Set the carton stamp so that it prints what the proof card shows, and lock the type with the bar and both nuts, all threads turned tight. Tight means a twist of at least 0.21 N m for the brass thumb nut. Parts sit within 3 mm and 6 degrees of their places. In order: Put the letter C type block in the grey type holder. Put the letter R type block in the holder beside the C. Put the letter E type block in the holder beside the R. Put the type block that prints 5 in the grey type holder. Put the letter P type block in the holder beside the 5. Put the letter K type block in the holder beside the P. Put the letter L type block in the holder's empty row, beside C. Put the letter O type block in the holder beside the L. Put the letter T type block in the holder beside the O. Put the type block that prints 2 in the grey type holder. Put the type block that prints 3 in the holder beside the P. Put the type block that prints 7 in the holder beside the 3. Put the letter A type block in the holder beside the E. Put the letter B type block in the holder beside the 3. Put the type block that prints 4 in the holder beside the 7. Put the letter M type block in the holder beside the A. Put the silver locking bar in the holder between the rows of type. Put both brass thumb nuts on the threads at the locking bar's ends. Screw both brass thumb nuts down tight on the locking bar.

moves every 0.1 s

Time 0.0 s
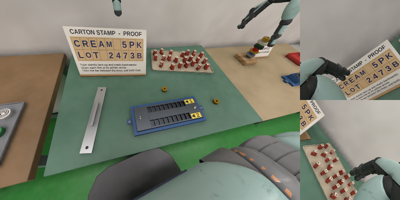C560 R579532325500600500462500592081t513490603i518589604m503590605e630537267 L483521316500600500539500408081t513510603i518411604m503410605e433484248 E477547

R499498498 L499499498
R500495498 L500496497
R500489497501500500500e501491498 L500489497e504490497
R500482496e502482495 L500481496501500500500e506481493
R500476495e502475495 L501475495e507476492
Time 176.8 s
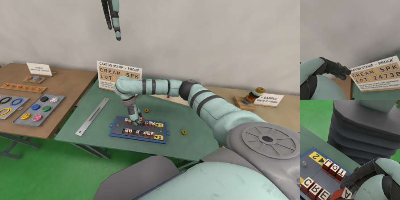C552 R492624313536591518496521402013t512526604i520551606m505552605e547579325 L475528334500600500540500408081t513510603i520411604m505411605e434489257 E477547

hold
hold
hold
R500505500498503500500
R501512501496505500500
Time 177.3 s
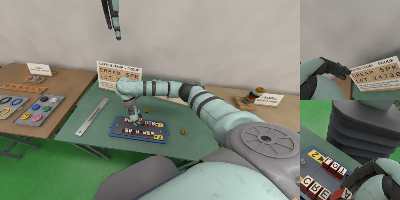C552 R492626313536592515493519402013t512526604i520551606m505552605e547581325 L475528334500600500540500408081t513510603i520411604m505411605e434489257 E477547

R502513501497504501500
R503510500
R502506499
R500503499
R498501498
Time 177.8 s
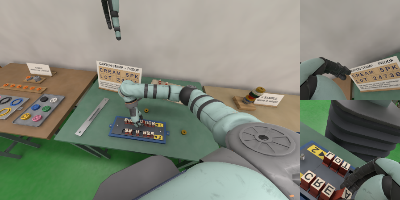C552 R493631313535593513491517402013t512526604i520551606m505552605e548586323 L475528334500600500540500408081t513510603i520411604m505411605e434489257 E477547

R496500497
R496500497
R497500497500500501500
R501500499497501508500
R506500501493503515500
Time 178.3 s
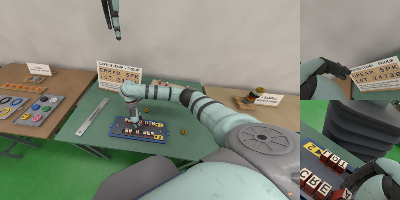C552 R492632313528596509488513402013t512526604i520551606m505552605e549588322 L475528334500600500540500408081t513510603i520411604m505411605e434489257 E477547

R509501502491503519500e529525486
R510503503491502520500e527526483
R508504502492501516500e520521485
R505503502494500511500
R502502501497500506500
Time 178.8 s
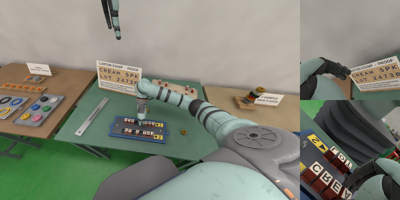C552 R494634314500600494484495401013t512526604i520551606m505552605e561598315 L475528334500600500540500408081t513510603i520411604m505411605e433489257 E477547

R500501499
hold
R500499499
R500499499
hold
Rt501513497i499493498m500494498
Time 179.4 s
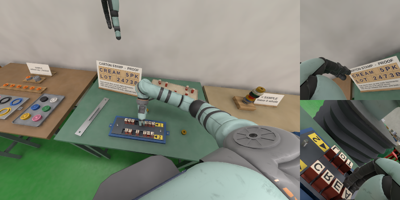C552 R495634314500600494484494401013t512526605i520551606m506552605e562599314 L475528334500600500540500408081t513510603i520411604m505411605e434489257 E477547

Rt501504499i500498499m500498499
Rt500499500i500501500m500501500
Rt500499500i500501500m500501500
Rt500498500i500502500m500502500
Rt500498500i500502500m500502500
Rt500495500i499507500m500505500
Rt501497500i500506500
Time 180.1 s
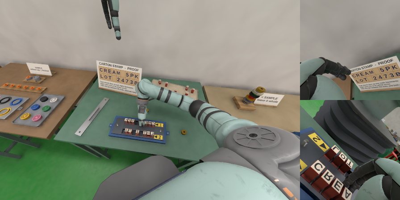C552 R495634314500600494484494401021t512522605i520555606m506556606e562599314 L475528334500600500540500408081t513510603i520411604m505411605e434489257 E477547

Ri500504500
hold
R500496499
R500486499
R500476501500503500500i500499500
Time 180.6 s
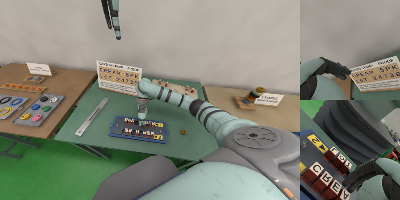C552 R495632314500600494484494401026t513520605i520559606m506559606e562598315 L475528334500600500540500408081t513510603i520411604m505411605e434489257 E477547

R503473514500516500500
R506474528501529500500
R508481536501538500500e521498496
R509489539500542499500e520504491
R509493538500542499500e519505490
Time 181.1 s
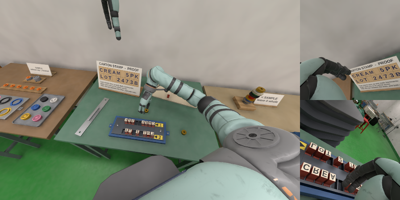C552 R498621330498600496435495424026t513520605i520558606m506559606e572595315 L475528334500600500540500408081t513510603i520411604m505411605e433489257 E477547

R508495536501542499500e518506490
R507496535502543499500e516506490
R506496533502543499500e514505490
R506495532501543499500e511504492
R507496532501543500500e508504494
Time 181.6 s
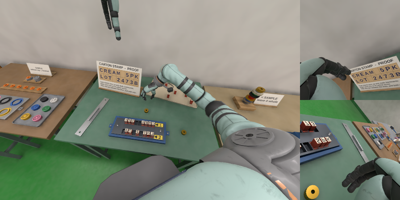C552 R502619349498600499400497494026t513520605i520558606m506559606e580597310 L475528334500600500540500408081t513510603i520411604m505411605e433489257 E477547

R507496532501543500500e504503496
R506497532501543499500e499502499
R506497532501543499500e494501502
R506496532500543499500e489501504
R506496533500543499500e482500507
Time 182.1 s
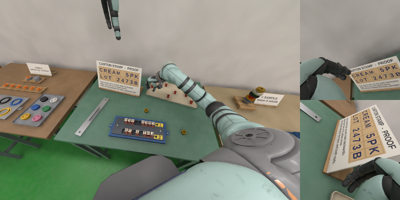C552 R506618368498600500427499569026t513520605i520558606m506559606e579597311 L475528334500600500540500408081t513510603i520411604m505411605e433489257 E477547

R506497535500543499500e476500509
R507498537500543499500
R508499539501543498500
R508503540501541498500
R507508538500536499500
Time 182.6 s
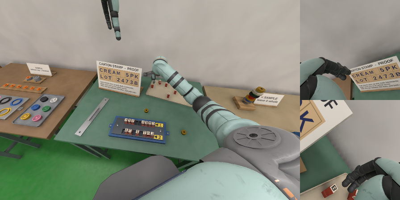C552 R510618387499600500491500600026t513520605i520558606m506559606e563595317 L475528334499600500540500408081t513510603i520411604m505411605e433489257 E477547

R505515525501523499500
R502520511501510499500
R501513502
R500503499501501499500
R499499498
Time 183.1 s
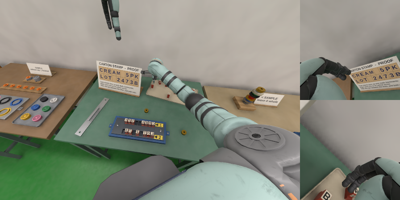C552 R512626397500600500521500598026t513520605i520558606m506559606e556593318 L475528334499600500540500408081t513510603i520411604m505411605e433489257 E477547

hold
hold
hold
R498503499
R496508500
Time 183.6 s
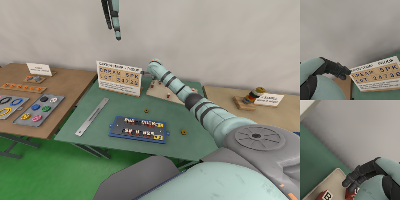C552 R512626397500600500521500598026t513520605i520558606m506559606e556594318 L475528334500600500540500408081t513510603i520411604m505411605e434489257 E477547

R494513500
R493516500
R495516499
R497513499
R499507499
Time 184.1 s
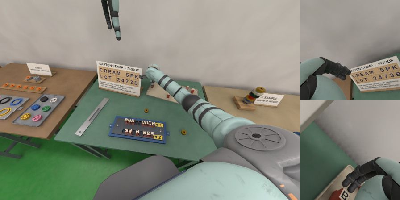C552 R509635398500600500521500598026t513520605i520558606m506559606e553595318 L475528334500600500540500408081t513510603i520411604m505411605e434489257 E477547

hold
hold
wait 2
Rt500503500i500495500m500496500
Rt500506500i500493500m500494500
Ri500493500m500494500
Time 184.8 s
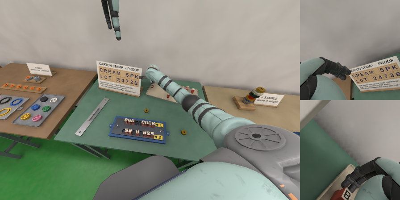C552 R509636398500600500521500598020t513523605i520554606m506556606e553595317 L475528334500600500540500408081t513510603i520411604m505411605e434489257 E477547

R500498498t500505500i500493500m500494500
Rt500500499i500498499m500494499
Rt500505499i499496499m499498499
Rt501512497i499495498m499497498
Rt502519494i499492497m499495497
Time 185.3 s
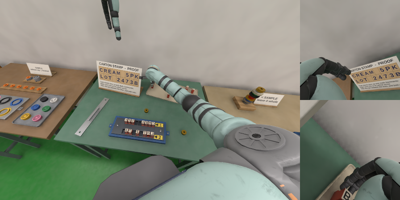C552 R509636398500600500521500598014t512524605i520551606m505552606e553595317 L475528334500600500540500408081t513510603i520411604m505411605e434489257 E477547

R500496499i499491497m500493497
R500485499t502517494i498491497m500492496
R498472496500498500500t502514496i498492498m500492497
R493463486499488501500t501511497i498493498m500494498e514496502
R488461474498476503500t501512496i498492497
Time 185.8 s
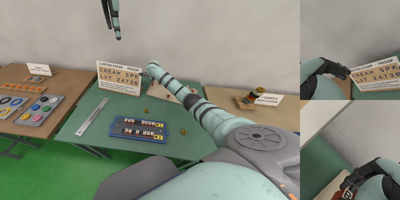C552 R508628397499600500517500599013t513526604i521551606m506552605e556594318 L475528334500600500540500408081t513510603i520411604m505411605e434489256 E477547

R483471460497465504500t502514496i498491497m499493497
R479483451496458504500t502516495i498490497m499492497
R478490451495455504500t502517494i498490496
R478493453495454503500
R478494455494454503500
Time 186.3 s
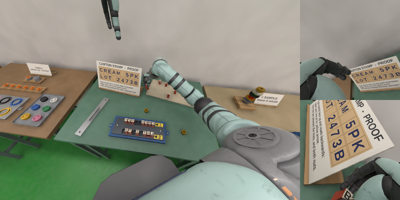C552 R497617372497600491441505581012t512526604i520550606m505551606e568596315 L475528334500600500540500408081t513510603i520411604m505411605e433489257 E477547

R478495457493454502500
R479495458493455500500
R479495458493455499500
R479496457493454499500e475492509
R479496457494454498500e469491509
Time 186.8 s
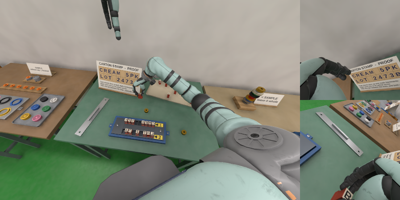C552 R487615349510598481401511508012t512526604i520551606m505551606e562593318 L475528334500600500540500408081t513510603i520411604m505411605e433489257 E477547

R478496457495455497500e466488509
R478496456495455496500e462486509
R478497454496454495500e459485507
R477497452497455494500e456484504
R476498449498455494500e452484500
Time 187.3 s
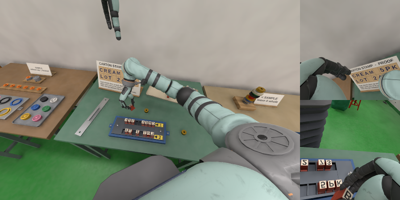C552 R476614325531595492431517430012t512526604i520551606m505551606e542586322 L475528334499600500540500408081t513510603i520411604m505411605e434489257 E477547

R476500447499455494500e450485495
R476505447500458495500e452485491
R478512450501464496500e456487488
R487521467501478497500t501515495i499494498m500491496e472494489
R495524485500490499500e488501492
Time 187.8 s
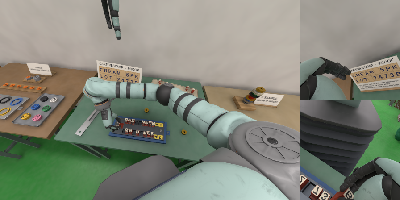C552 R466620302537591517493521403010t513527604i520548605m505551606e520579318 L475528334500600500540500408081t513510603i520411604m505411605e434489257 E477547

R499515496e496503496
R501505500
Rt499512496i499495498m500492496
Rt499510497i499496499m500493497
R500498499500499500500
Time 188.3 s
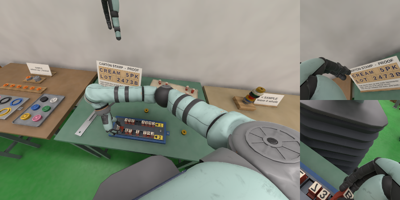C552 R465625301536592518496521402010t513527604i521548605m505551606e519580316 L475528334500600500540500408081t513510603i520411604m505411605e434489257 E477547

R502500499496494500500
R503502500493490500500
R503503501492488500500
R503503501492488500500e493494499
R503504500495492500500
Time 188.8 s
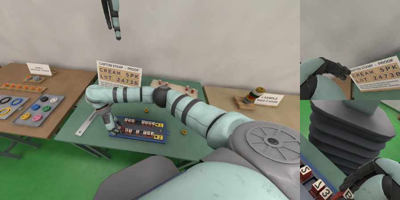C552 R466626301533593513513509401010t513527604i520548605m506552606e517579316 L475528334500600500540500408081t513510603i520411604m505411605e434489257 E477547

R502505499
R502507499
R502509500
R502507500
R501503500
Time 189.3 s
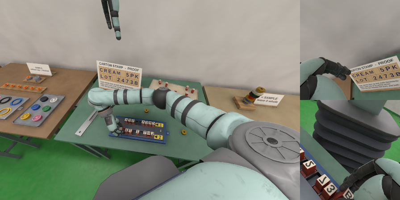C552 R467631302533593513516508402010t513527604i520548605m506552606e517582315 L475528334500600500540500408081t513510603i520411604m505411605e434489257 E477547

R499501499
R497500497
R497500496
R498500497499500501500
R502500500496501508500
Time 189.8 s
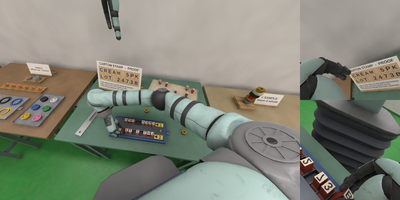C552 R466632301533594513516508402010t513527604i520548605m506551606e516582313 L475528334500600500540500408081t513510603i520411604m505411605e434489257 E477547

R505500501494503515500t499511497m499492496
R507501502494503515500t499513496
R506502501494501512500t499515495i498495498m499491495
R503501500m500490495
R500499499499501502500
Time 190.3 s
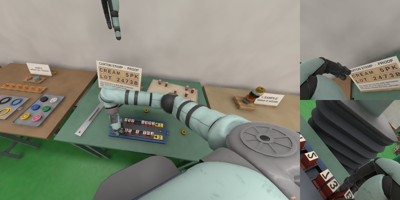C552 R467633302512599502512500401009t513527604i520547605m505551605e527590315 L475528334499600500540500408081t513510603i520411604m505411605e433489257 E477547

hold
Rt499514496i499496499m500491496
Rt499514495i500504500
Ri499504500
Ri499504500
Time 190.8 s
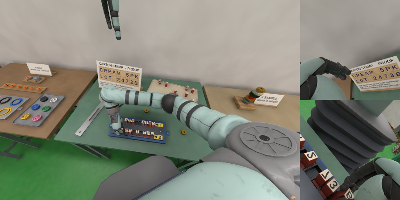C552 R467633302512599502511500401010t513527604i520549605m506552606e527590315 L475528334500600500540500408081t513510603i520411604m505411605e434489257 E477547

Rt499513496i499504500m499490495
Ri499504500m499489495
Ri499504500
Ri500504499
hold
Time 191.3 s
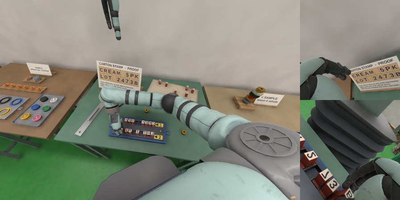C552 R467633302512599502511500401013t513528604i519555604m506552606e527590315 L475528334500600500540500408081t513510603i520411604m505411605e434489257 E477547

Ri502504499
Ri503505500
Ri502505501
hold
hold
